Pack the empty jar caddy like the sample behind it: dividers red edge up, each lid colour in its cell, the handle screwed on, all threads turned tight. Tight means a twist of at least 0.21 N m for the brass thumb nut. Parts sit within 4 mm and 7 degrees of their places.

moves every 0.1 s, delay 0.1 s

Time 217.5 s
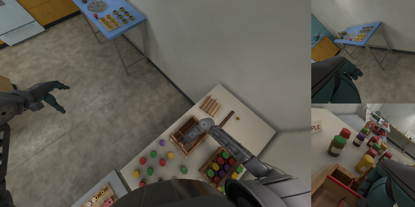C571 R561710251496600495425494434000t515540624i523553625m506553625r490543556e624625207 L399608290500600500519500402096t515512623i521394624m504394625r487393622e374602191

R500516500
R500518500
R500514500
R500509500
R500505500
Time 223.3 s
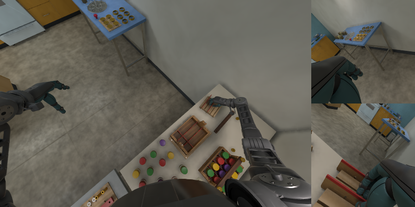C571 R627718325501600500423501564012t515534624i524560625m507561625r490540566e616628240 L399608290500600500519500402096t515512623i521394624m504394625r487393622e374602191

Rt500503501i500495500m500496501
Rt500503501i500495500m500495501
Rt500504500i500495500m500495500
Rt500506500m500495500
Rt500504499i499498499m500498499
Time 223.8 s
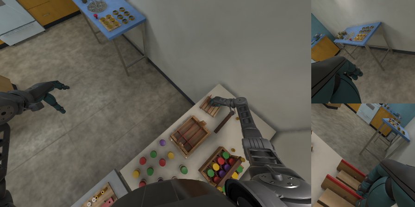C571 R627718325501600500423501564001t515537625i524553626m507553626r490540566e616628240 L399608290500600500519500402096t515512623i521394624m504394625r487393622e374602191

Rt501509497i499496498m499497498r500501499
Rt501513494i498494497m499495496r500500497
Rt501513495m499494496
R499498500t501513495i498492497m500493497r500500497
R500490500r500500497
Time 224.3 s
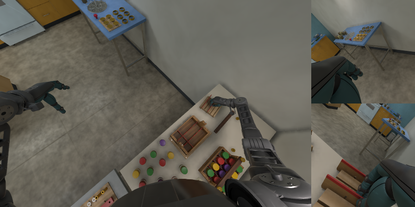C571 R627718325501600500423501564000t515539624i523552625m506553625r490540563e616628240 L399608290500600500519500402096t515512623i521394624m504394625r487393622e374602191

R501479500
R501465499500496501500m499494497r500501497
R499456497500491502500
R496450494500486502500
R491450489500483502500i499494498r500501498
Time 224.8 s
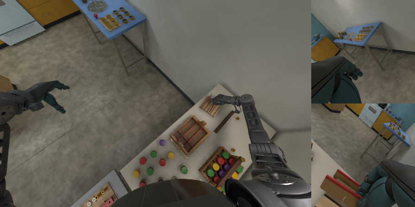C571 R626705324500600500419500559000t515539624i524552625m507552625r490541559e622625234 L399608290500600500519500402096t515512623i521394624m504394625r487393622e374602191

R485455483500482503500
R480461477500482503500
R476469473500482503500t502513496i498493497r500501498
R474476471500481503500e510490483
R471483468499481503500
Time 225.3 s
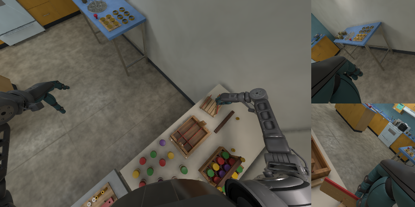C571 R618682314496600500405496530000t515539624i524552626m507552625r490542557e631618225 L399608290500600500519500402096t515512623i521394624m504394625r487393622e374602191

R469487465499482503500
R466492462499483503500
R464496460500483503500
R465500460500484503500
R465503460499484503500
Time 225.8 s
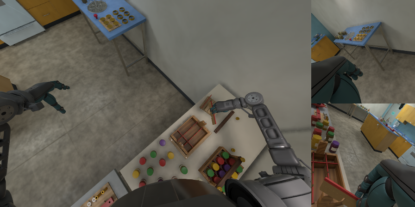C571 R599676293491600497401491495000t515539624i524552625m507552625r490543555e633616211 L399608290500600500519500402096t515512623i521394624m504394625r487393622e374602191

R465506462499483503500
R466508464500482503500
R469512467500482503500
R472516470500482502500
R474524472500482502500
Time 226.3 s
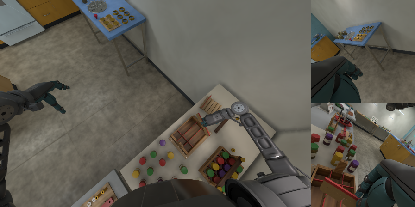C571 R583680274488599493407487467000t515539624i524552625m507553625r490543555e632616206 L399608290500600500519500402096t515512623i521394624m504394625r487393622e374602191

R476531474499483503500
R481538480499484503500
R487539488500486502500
R494533494500490501500
R498523498500493501500
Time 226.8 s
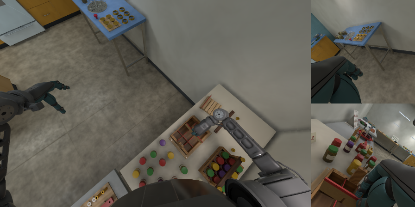C571 R572698261487598488423482439000t515539624i524552625m507553625r490543555e627623211 L399608290500600500519500402096t515512623i521394624m504394625r487393622e374602191

R500512500
hold
hold
hold
R500499500501500499500
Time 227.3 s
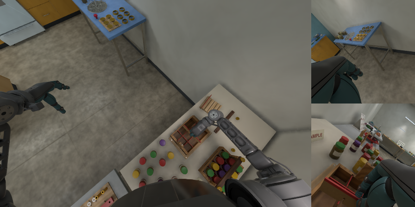C571 R572703261487598488426482435000t515539624i524552625m507553625r490543555e626624212 L399608290500600500519500402096t515512623i521394624m504394625r487393622e374602191

R500499499502501497500t503514495i498493497
R500499499503502496500
R500500499504502495500
R500500499503501496500
R500501499502501497500
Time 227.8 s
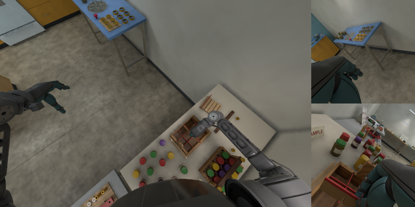C571 R572703261493600493423490436000t515539624i524552625m507553625r490543555e627622210 L399608290500600500519500402096t515512623i521394624m504394625r487393622e374602191

R500504500
R500508500
R500509500
R500508500
R500508500
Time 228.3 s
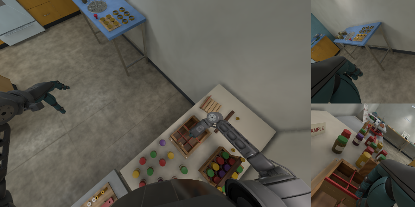C571 R572706261494600494423492437000t515539624i524552625m507553625r490543555e626623210 L399608290500600500519500402096t515512623i521394624m504394625r487393622e374602191

R499509500
R499511500
R500513500
R501516500
R501518500
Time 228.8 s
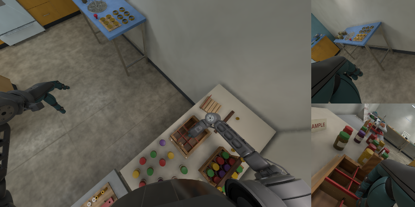C571 R572712261494600494423492437000t515539624i524552625m507553625r490543555e624625211 L399608290500600500519500402096t515512623i521394624m504394625r487393622e374602191

R499515500
R499509500
R500504500
hold
hold
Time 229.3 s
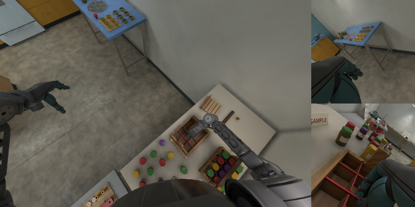C571 R572717261494600494423492437000t515539624i524552625m507553625r490543555e622628212 L399608290500600500519500402096t515512623i521394624m504394625r487393622e374602191

Rt502510497i498494498m499495498
Rt501503499i499498499m500498499
Rt500499500i500501500m500501500
Rt500497500i500503500m500503500
Rt500495500i500505500m500505500
Rt500494500i500508500m500508500r500498505
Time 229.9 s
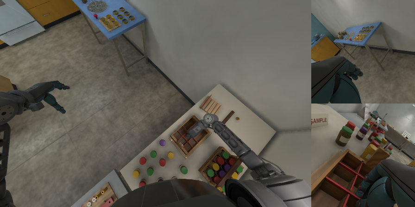C571 R572717261494600494423492437003t515537624i524554625m507555626r490543555e622628212 L399608290500600500519500402096t515512623i521394624m504394625r487393622e374602191

R500500500t500497500i500506500m500505500r500499505
Ri500503500r500499505
R500498500r500499506
R500490500
R501479500500501500500r500499504
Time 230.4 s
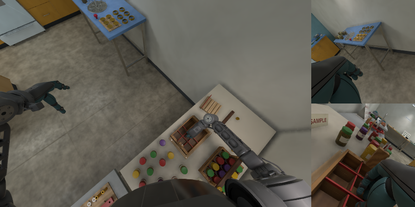C571 R572716261494600494423492437013t515533624i524561625m507561626r490541563e622628212 L399608290500600500519500402096t515512623i521394624m504394625r487393622e374602191

R503465503500507499500
R506457507500513499500
R512456517500516499500
R517461526500518499500e509489493
R519471531500519499500
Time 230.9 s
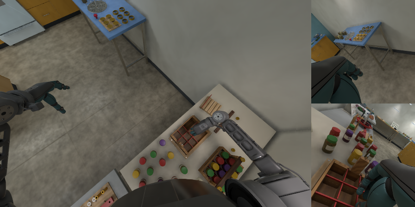C571 R576695268495600496411494456013t515533624i524561625m507561626r490540566e630619207 L399608290500600500519500402096t515512623i521394624m504394625r487393622e374602191

R519481530500519499500
R521487532500519499500
R523490536500519499500
R525492540500518499500
R527495543500518499500
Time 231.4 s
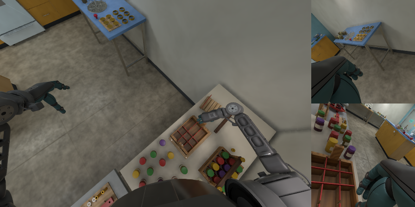C571 R586688284496600497401495486013t515533624i524561625m507561626r490540566e630619208 L399608290500600500519500402096t515512623i521394624m504394625r487393622e374602191

R528497545500518499500
R528499546501518499500
R529500546501518499500
R529502545500518499500
R527504543500518498500
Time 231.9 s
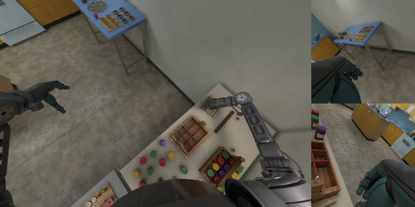C571 R602687311497600498403497522013t515533624i524561625m507561626r490540566e627622223 L399608290500600500519500402096t515512623i521394624m504394625r487393622e374602191

R524507540501518498500
R521512535501518498500
R519517532500518499500
R517526527500518499500
R514532522500516499500
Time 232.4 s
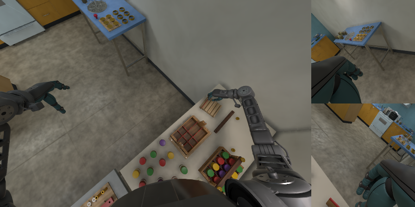C571 R613693329498600499414499550013t515533624i524561625m507561626r490540566e623624234 L399608290500600500519500402096t515512623i521394624m504394625r487393622e374602191

R507530513500512499500
R502523506501508498500
R501513500
hold
R500500500500501500500
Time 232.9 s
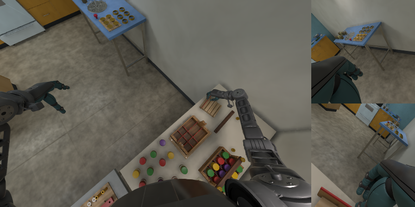C571 R616705333500600500423500564013t515533624i524561625m507561626r490540566e617628239 L399608290500600500519500402096t515512623i521394624m504394625r487393622e374602191

hold
R500500500500500500500
R500500500
R500501500
R500509500
R499519500
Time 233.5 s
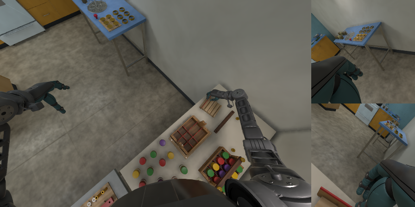C571 R616705334500600500423500564013t515533624i524561625m507561626r490540566e617628239 L399608290500600500519500402096t515512623i521394624m504394625r487393622e374602191

R499524501
R499523501500499500500
R500520501
R500517500
R500510500
